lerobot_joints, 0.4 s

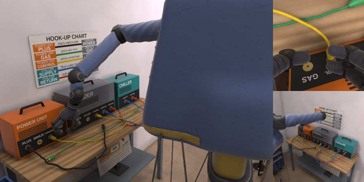R joints 87 32 -119 110 -49 -34 97, 755 -102 96, 41 8 -91, 41 87 26, 28, tips 0 -26 159, 15 24 160, -15 25 160. Torso joints 870. Base. Camera -76 784 719, 36 -88 -31, -93 -38 -1
{"j1.pos": 87.1, "j2.pos": 32.4, "j3.pos": -118.8, "j4.pos": 109.5, "j5.pos": -48.9, "j6.pos": -34.1, "j7.pos": 97.1, "grip.pos": 18, "thumb_x.pos": 0.0, "thumb_y.pos": -25.7, "thumb_z.pos": 158.9, "index_x.pos": 15.2, "index_y.pos": 24.3, "index_z.pos": 160.2, "middle_x.pos": -15.2, "middle_y.pos": 24.8, "middle_z.pos": 159.8, "t1.pos": 869.9, "forward.pos": 0.0, "left.pos": 0.0, "turn_left.pos": 0.0}

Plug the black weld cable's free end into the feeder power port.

{"j1.pos": 87.4, "j2.pos": 41.4, "j3.pos": -120.3, "j4.pos": 115.2, "j5.pos": -49.9, "j6.pos": -37.0, "j7.pos": 101.7, "grip.pos": 18, "thumb_x.pos": 0.0, "thumb_y.pos": -25.7, "thumb_z.pos": 158.9, "index_x.pos": 15.2, "index_y.pos": 24.5, "index_z.pos": 160.4, "middle_x.pos": -15.2, "middle_y.pos": 24.9, "middle_z.pos": 159.7, "t1.pos": 869.2, "forward.pos": -0.1, "left.pos": -0.1, "turn_left.pos": 0.0}
